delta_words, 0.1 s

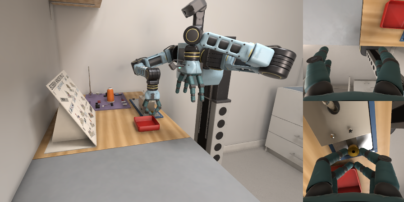R 10 371 1003, 0 100 0, 100 0 6, 23, tips 18 -20 129, 19 20 130, -19 8 126, -19 -9 126. L 153 187 725, 0 100 0, -31 0 95, 112, tips 19 66 131, 19 -66 131, -19 -66 131, -19 66 131. Base. Camera 406, 1 29 96, 100 -2 0

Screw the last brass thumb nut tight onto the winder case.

R right 11 down 1 away 5 ccw 39 open 2t500499500i500501500m500502500r500498500 L right 0 tipaway 0 B500500500
